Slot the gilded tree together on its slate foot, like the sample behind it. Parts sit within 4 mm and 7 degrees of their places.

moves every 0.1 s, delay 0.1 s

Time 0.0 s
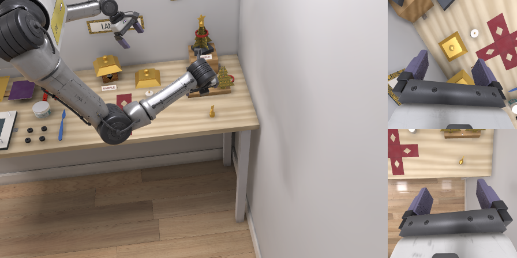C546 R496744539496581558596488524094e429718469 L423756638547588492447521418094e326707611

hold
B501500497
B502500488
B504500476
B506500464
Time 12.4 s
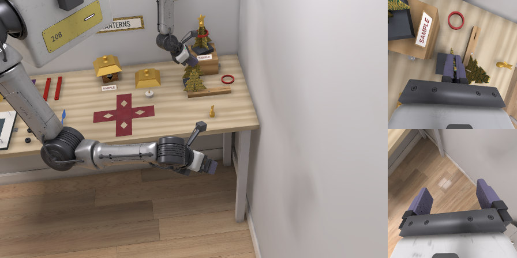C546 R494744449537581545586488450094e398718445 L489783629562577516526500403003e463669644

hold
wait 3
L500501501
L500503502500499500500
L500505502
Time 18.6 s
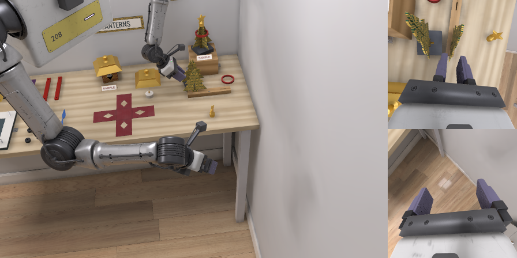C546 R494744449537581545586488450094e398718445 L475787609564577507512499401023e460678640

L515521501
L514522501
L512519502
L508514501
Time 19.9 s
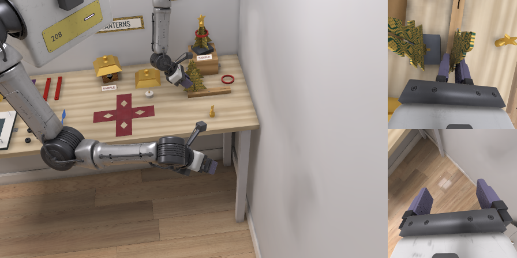C546 R494744449537581545586488450094e398718445 L482798610563577508512500401011e459686635

hold
hold
hold
hold
L500490500
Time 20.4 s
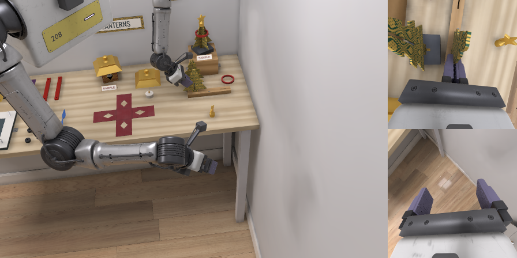C546 R494744449537581545586488450094e398718445 L482798610563577508512500401002e459686635

L500481501500498500500
L501479502500493500500
L501483503500487499500
L501485502500482499500
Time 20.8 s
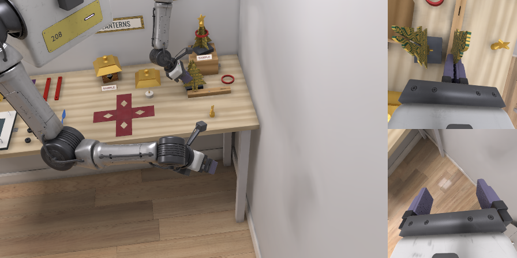C546 R495744449538581545586488450094e398718445 L483792611562577512519500402002e461682638

L501484503500480500500
L502484504500480500500
L502484504500481500500
L502484504500481500500
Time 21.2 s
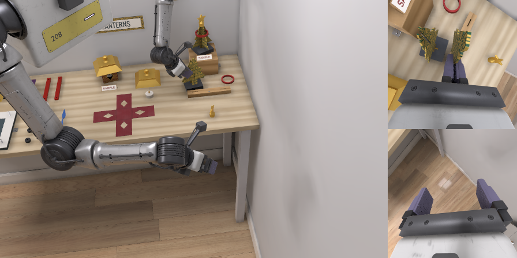C546 R495744449538581545586488450094e398718445 L483785612557577529545500411002e462679639

L502484504500480500500
L502484504500480500500
L502484504500480500500
L502484504500480500500
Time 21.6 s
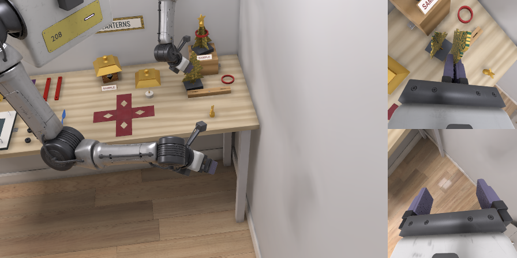C546 R494744449538581545586488450094e398718445 L484778614547577543568500426002e464676640

L502485504500480500500
L502485504500481500500
L503484504500481500500
L503484504500480500500
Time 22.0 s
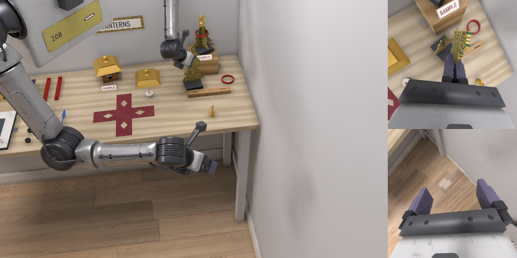C546 R494744449538581545586488450094e398718445 L484772615533577554585500448002e467672641

L503484504500480500500e504492502
L502485503500480500500e504492502
L502485503500481500500
L503485503500481500500
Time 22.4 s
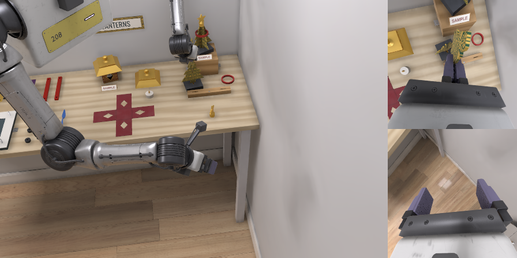C546 R494744449537581545586488450094e398718445 L485766617517577561597500474002e469669641

L503484504500480500500
L503485504500480500500
L504487504500481500500
L505493504500481500500
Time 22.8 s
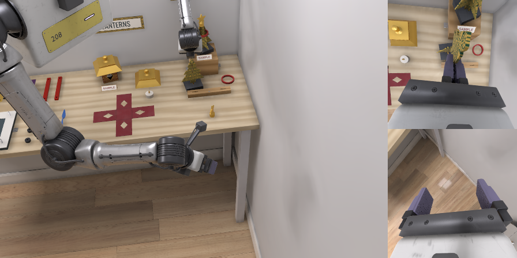C546 R494744449538581545586488450094e398718445 L486759618499577563600500502002e473663642

L504500504500482500500
L502505502500486500500
L500506501500491500500
L500504500
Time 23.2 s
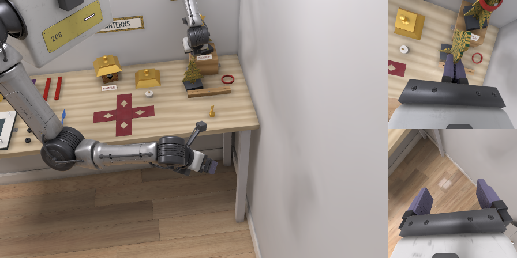C546 R494744449538581545586488450094e398718445 L488759619485577561597500524002e474662642

L500502500500498500500
hold
L500500500
hold
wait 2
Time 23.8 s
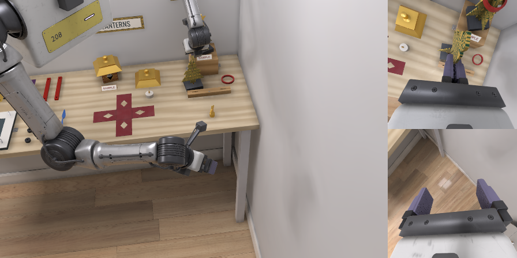C546 R494744449537581545586488450094e398718445 L488760620483577561596500527002e473664642

L499500504
L498501508499500500500
L498501511
L498501510
L499503505
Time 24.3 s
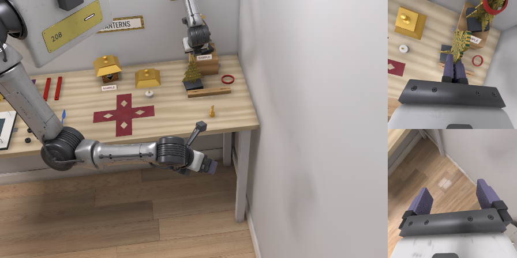C546 R494744449537581545586488450094e398718445 L487760622483578560596500527002e473662642

L500506501
L500510500
L500514500
L500520500
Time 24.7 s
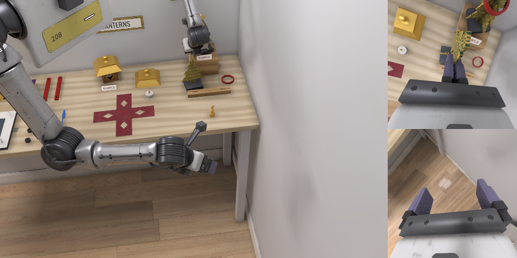C546 R494744449537581545586488450094e398718445 L487763624483578560596500527002e472663642

L500525499
L499527499
L499527499
L500524499
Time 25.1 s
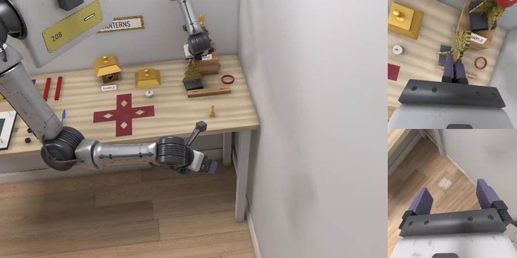C546 R494744449537581545586488450094e398718445 L487771624483577561596500527002e468672640

L500520499
L500512499
L499506500
hold
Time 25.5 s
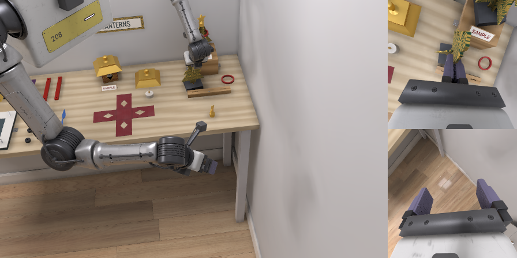C546 R494744449537581545586488450094e398718445 L487778623483577561596500527002e465679638

hold
hold
L500503500
L500506500499501499500
L500507499
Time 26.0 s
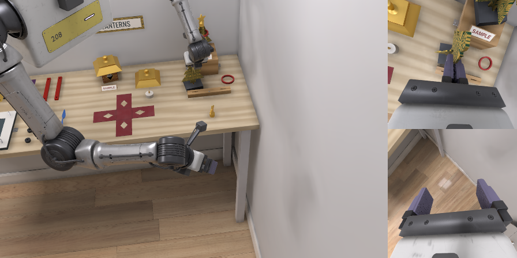C546 R495744449538581545586488450094e398718445 L487779624483578561596500527002e465679638

L500507499
L500507500499500500500
L499508500
L499507499
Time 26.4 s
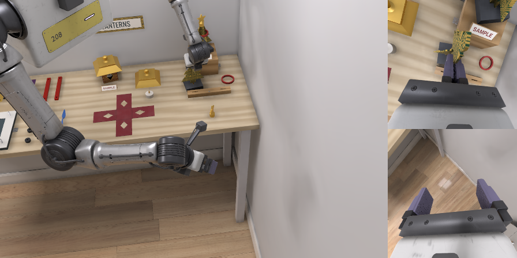C546 R495744449538581545586488450094e398718445 L487781624484578561596499526002e464681637

L500507499
L500507500
L499508499
L499507499
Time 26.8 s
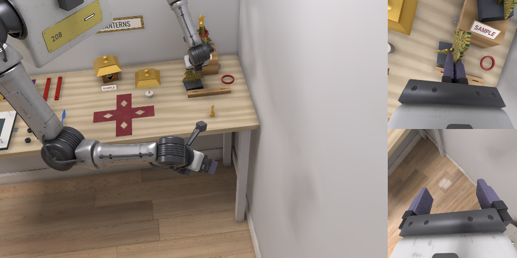C546 R495744449538581545586488450094e398718445 L487784623484578561596499526002e464683636

L499507499
L500507500
L500507500
L500507499
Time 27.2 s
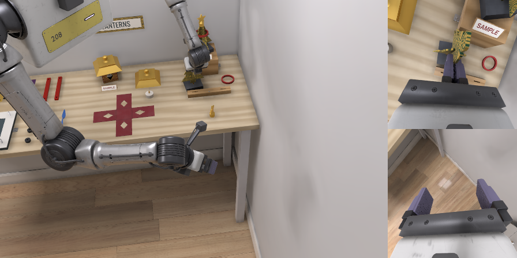C546 R494744449537581545586488450094e398718445 L487786623484578561596500526002e463685635

L500507499
L500508500
L499508500
L499507500
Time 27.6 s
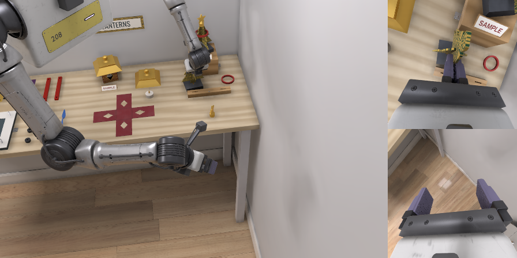C546 R495744449538581545586488450094e398718445 L487788623484578561596500526002e463687633

L500507499
L500507499
L500507499500500500500
L500507500
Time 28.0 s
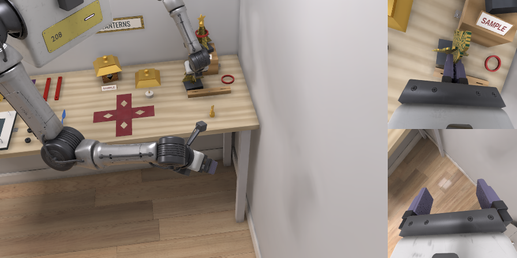C546 R495744449538581545586488450094e398718445 L487791623484578561596500526002e462689632

L500507500500500500500
L500507500
L500507500
L499507500
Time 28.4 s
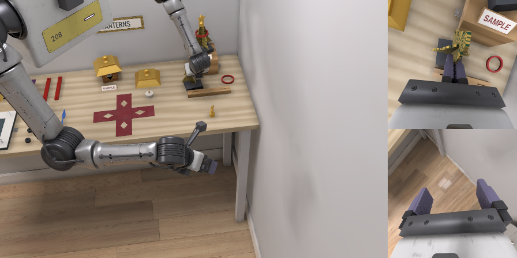C546 R494744449537581545586488450094e398718445 L487793623483577561596500526002e462691631

L499507500
L500507499
L500507499
L500508499
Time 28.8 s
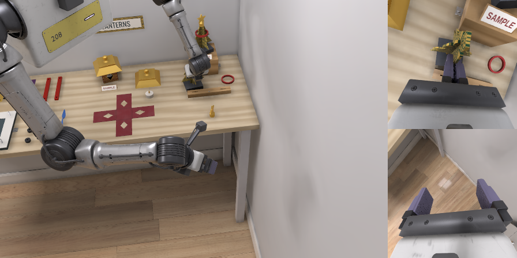C546 R494744449537581545586488450094e398718445 L487795623483577561596500526002e461693629

L500508500
L500507500
L500506500
L500505500
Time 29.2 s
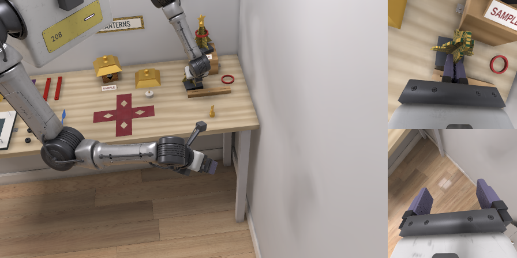C546 R494744449537581545586488450094e398718445 L487798623483577561596500526002e461695628

hold
hold
L500500500500500500500
hold
hold
L500500500
L500500500500500500520
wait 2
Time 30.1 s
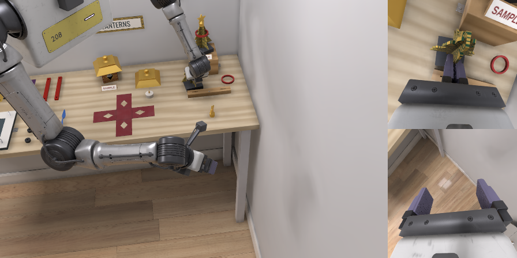C546 R494744449537581545586488450094e398718445 L487798623483577561596500526002e461695627

hold
hold
hold
hold
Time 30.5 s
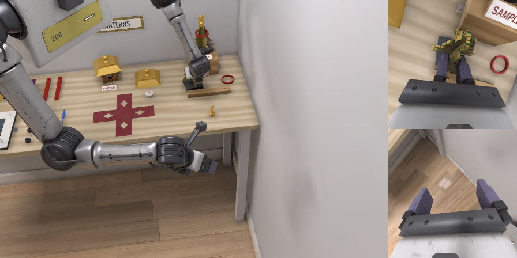C546 R494744449537581545586488450094e398718445 L487798623483577561596500526022e461695627

hold
L502495495499503500500
L505488489499507500540
L509477483500511499540
L512470478501514499540
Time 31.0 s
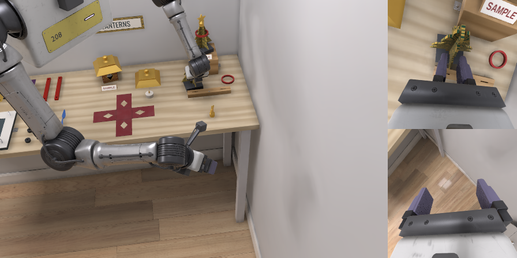C546 R494744449538581545586488450094e398718445 L488795620487578562598500520023e462694628

L519466477501517500540
L528468479500518500540
L538481492500519500534
L543498506501519500500
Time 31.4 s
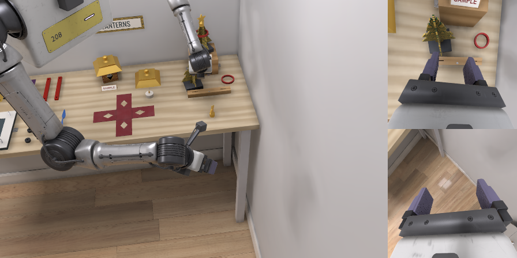C546 R494744449538581545586488450094e398718445 L498782612503577563600499496058e468687631

L542514519501519500500
L539523525500519500500
L534529530500519500500
L530531530500519500500
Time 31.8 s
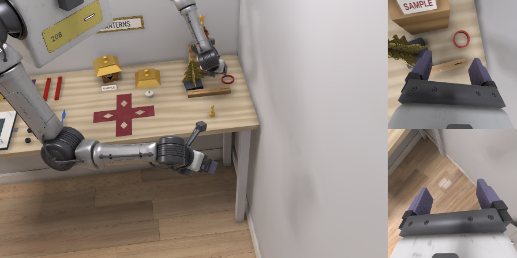C546 R494744449538581545586488450094e398718445 L514788620520577561595500470079e473686629

L524529527500517500500
L519525523500515499500
L513518516500511499500
L508512510500507500500
